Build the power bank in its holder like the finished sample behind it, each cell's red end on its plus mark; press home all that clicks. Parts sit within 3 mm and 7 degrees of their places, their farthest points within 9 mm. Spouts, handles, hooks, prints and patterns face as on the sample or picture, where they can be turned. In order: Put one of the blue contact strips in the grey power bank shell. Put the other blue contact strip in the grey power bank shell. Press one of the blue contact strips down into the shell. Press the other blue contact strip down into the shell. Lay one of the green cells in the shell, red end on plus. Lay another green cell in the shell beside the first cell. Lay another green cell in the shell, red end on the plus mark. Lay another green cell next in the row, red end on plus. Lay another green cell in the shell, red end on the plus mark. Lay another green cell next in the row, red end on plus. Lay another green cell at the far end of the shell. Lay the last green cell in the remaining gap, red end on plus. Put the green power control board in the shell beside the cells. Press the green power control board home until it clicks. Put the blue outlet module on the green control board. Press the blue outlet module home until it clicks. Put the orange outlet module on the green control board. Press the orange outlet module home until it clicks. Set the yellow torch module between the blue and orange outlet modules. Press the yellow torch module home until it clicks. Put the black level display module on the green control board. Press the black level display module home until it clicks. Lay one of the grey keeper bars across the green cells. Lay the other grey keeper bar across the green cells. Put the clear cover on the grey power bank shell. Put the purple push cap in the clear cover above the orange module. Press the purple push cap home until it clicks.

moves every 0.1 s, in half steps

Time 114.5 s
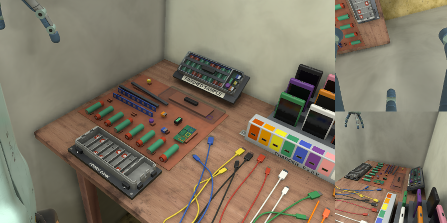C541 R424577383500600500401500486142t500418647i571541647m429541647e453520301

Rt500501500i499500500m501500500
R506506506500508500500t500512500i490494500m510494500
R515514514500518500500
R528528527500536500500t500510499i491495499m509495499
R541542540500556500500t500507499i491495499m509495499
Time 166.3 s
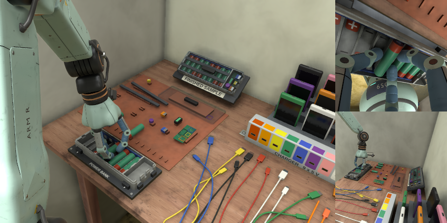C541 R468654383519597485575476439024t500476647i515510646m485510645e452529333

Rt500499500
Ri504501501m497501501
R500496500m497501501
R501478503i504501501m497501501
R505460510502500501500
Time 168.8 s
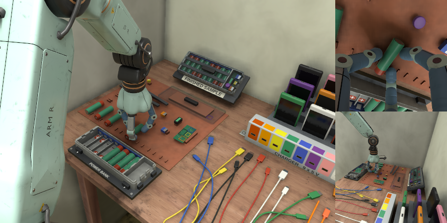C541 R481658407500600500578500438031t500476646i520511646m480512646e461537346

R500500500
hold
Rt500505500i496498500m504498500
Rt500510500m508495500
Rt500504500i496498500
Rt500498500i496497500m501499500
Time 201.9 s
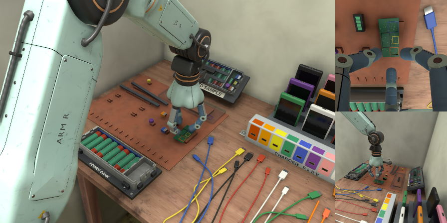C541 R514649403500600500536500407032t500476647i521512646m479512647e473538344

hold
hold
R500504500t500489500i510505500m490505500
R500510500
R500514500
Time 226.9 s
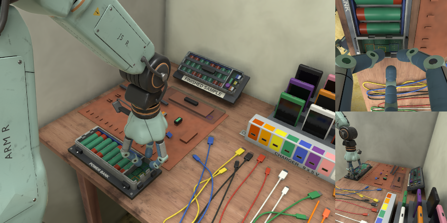C541 R491647369500600501593499536022t500480647i516509646m483509646e456523319

R539506585t500498500
R542508595
R542506595
R541506586
R535506576
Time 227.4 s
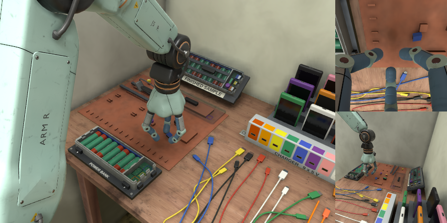C541 R503648395500600499593501536029t500478647i520511647m480511647e466532337

R526504556
R517502537
R508502517
hold
hold
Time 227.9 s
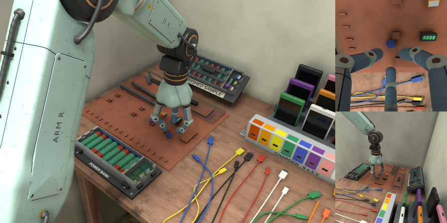C541 R507649404500600500593500536029t500478647i520511647m480511647e470537343

hold
R499500502500486500500
R499500502500468500500
R497500501502448501500
R497502501501430503500
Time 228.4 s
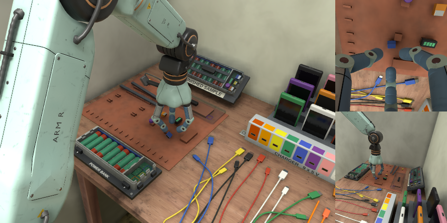C541 R506649404500600500583500556029t500478647i520511647m480511647e470537343

R497502501502414501500
R496502502502406501500
R496502502503404502500
R498502503503402502500
R497502501504404500500
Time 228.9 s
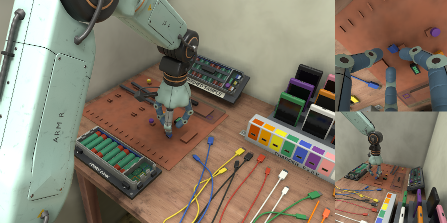C541 R505650405497600501511499599029t500478647i520511647m480511647e470537343

R496502502504404500500
R496502502503404499500
R498502503503402499500
R496502502506402499500
R497502501507402500500
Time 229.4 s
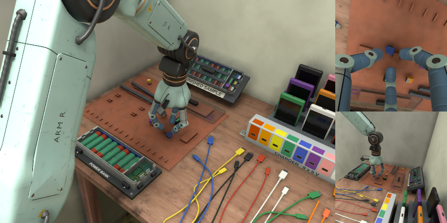C541 R504650406496600502428495569029t500478647i520511647m480511647e470537344

R497502501507402500500
R498504503506402499500
R498504503506402499500
R496502502507404500500
R497504501508412498500
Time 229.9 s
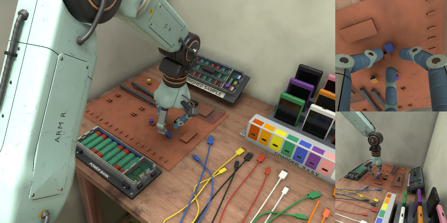C541 R504651406494600503400494494029t500478647i520511647m480511647e471538344

R497508501507424497500
R499518502503454499500
R499526502502482501500
R500526500
R500520500
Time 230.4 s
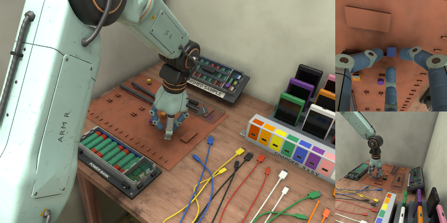C541 R503656406492600504414496450029t500478647i520511647m480511647e472539346

R500512500
hold
hold
hold
Rt500505500i495497500m505498500
hold
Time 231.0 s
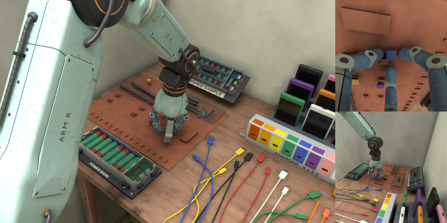C541 R503658406492600504414495450027t500479647i519511647m481511647e472540347

Rt500505500i495497500
Rt500505500i495497500m505497500
Rt500501500i499499500m501499500
Rt500502499i497498498m502499499
R500490500498502499500t500503499i496497498m503498499
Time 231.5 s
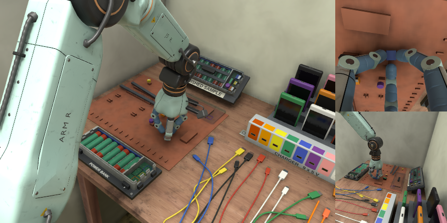C541 R503657406492600504414496450016t500483647i514508647m486508647e472540347

R500470500498504499500
R497464498496520495500
R496476495489546491500
R494490494487566487500
R494498494487576483500
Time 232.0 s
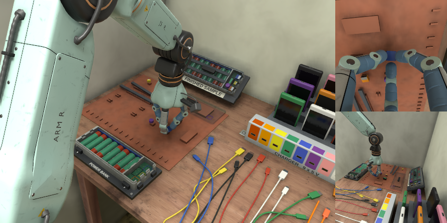C541 R503651405499600499402499479013t500484647i513508647m489506646e469537345

R494502494489580479500
R493502496492582479500
R494502494494582475500
R493502493496582472500
R493502493499580471500
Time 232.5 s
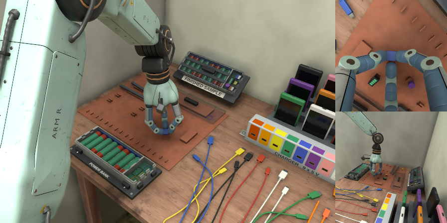C541 R501652403516598486417521551013t500484647i513508647m489506646e465539347

R493504493502580471500
R494504494506580468500
R494502494508578465500
R494502494510578461500
R494502494513574461500
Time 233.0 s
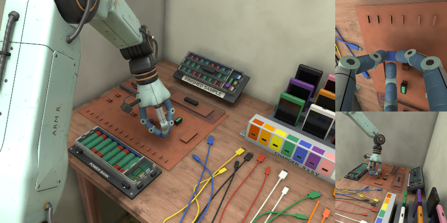C541 R500652401531591474482533593013t500484647i513508647m489506646e462542351

R493504493516574458500
R494504494519572458500
R494504494520572456500
R494502494521568454500
R494502494523566451500
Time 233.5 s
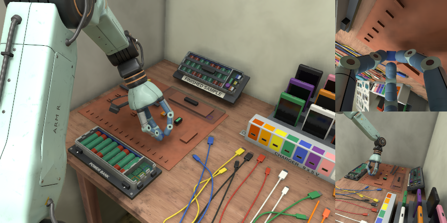C541 R499653399544582464548513587013t500484647i513508647m489506646e459546357

R494504494526564450500
R494506494527558453500
R496508495523546460500
R496512495515532472500
R499516497509516485500
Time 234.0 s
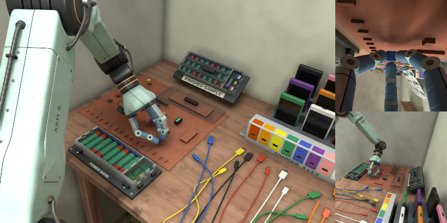C541 R498654397555570455581467548013t500484647i513508647m489506646e456551362

R498518499
R497516501501502498500
R499510502
R499504502
hold
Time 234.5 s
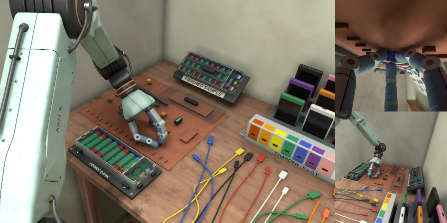C541 R498657398556569455581464546013t500485647i513508647m489506646e456553364

hold
Ri499497499
Rt500501500i500499500
Rt500499500i501501500m499501500
Rt500496500i503502500m497502500
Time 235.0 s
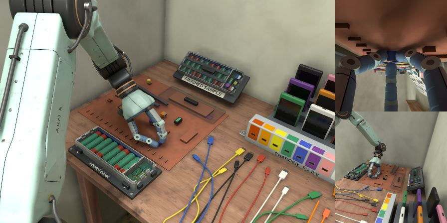C541 R498657398556569455581464546014t500485647i514509647m489506646e456553364

Rt500494500i504502500m495503500
Rt500492500i506502500m493504501
Rt500492501i504501500
Rt500492501m496502501
R500502500502500501500t500493501
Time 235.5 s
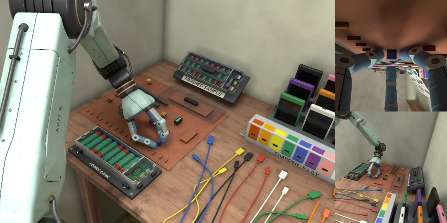C541 R498657398556569455581464546026t500479646i519511647m482510647e456553364

R501502498504500505500
R501500498510500511500t500494502i501500500m499501500
R504498498516500519500
R506498494523500528500
R509498494527500536500t500495502
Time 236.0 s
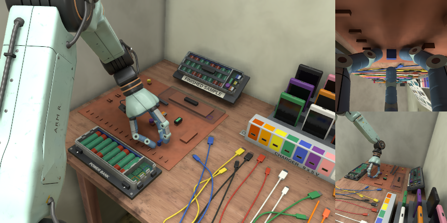C541 R498657397545581463586471542029t500477646i520511647m481511647e458547358

R509500494532500539500
R509500494532500539500
R507500493532500539500t500497502
R508502495530500535500
R508502495526500530500t500500501
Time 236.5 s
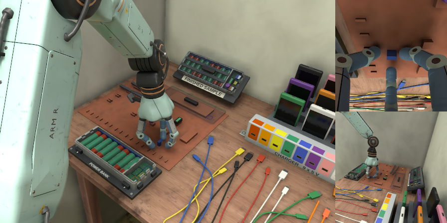C541 R499657396513599490593492536032t500473648i520511647m481511647e465537345

R505502496519500523500t500503499
R504502498512500515500t500504499
R500500500506500509500
Rt500502499
R500500500
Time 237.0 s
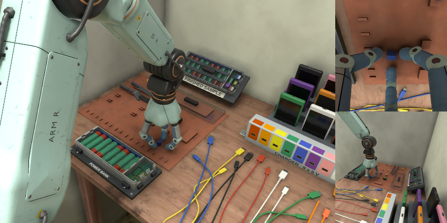C541 R500658396500600500593500536029t500477647i520511647m481511647e467535342

hold
Rt500505500i495497500m504497500
hold
Rt500505500i495497500m505497500
Rt500505500i495497500m505497500
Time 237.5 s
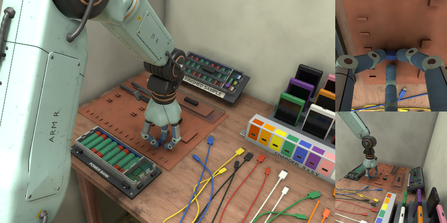C541 R500658396500600500593500536020t500482647i515509647m484509647e467535342

Rt500501499i498499499m502499499
Rt500502499i497498498m502499499
R500500500498500499500t500501499
R499498502496498495500t500503500i497497499m502499500
R496496502491498488500t500503499
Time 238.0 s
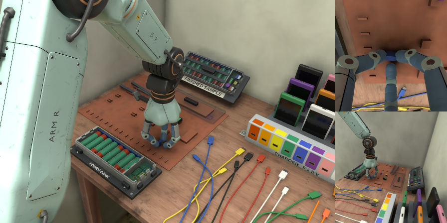C541 R500657396503600498593498536015t500484647i513508647m488507646e467535342

R495496504484500481500t500503499
R491496506477502472500m501500499
R490498508472500466500
R489498510469500462500
R489500510468500461500
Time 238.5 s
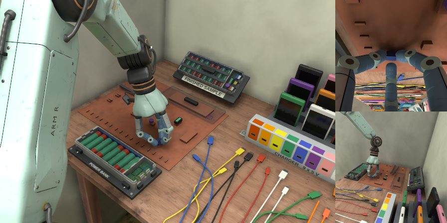C541 R498656397531592475590480539013t500484647i513508647m489506645e462540349

R490502508469500459500
R492504509471500463500
R491504506475500468500
R492506505481500477500
R496506502488500485500
